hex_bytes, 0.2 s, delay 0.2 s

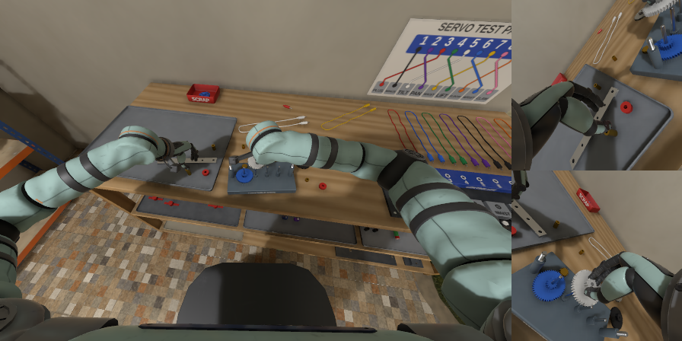R 5 436 345, 0 100 2, -7 -2 100, 11, tips 13 27 104, 20 51 106, 5 51 105. L -223 467 352, 0 100 0, -34 0 -94, 27, tips 13 -19 105, 20 -58 105, 6 -59 105. Base. Head 1 48. Camera 549, 0 83 56, 100 0 0

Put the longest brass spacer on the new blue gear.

8007FF825800800800FFF8008008008008008008008008007D180883A7FB812816AAD800800800800800800800800800800800800800800
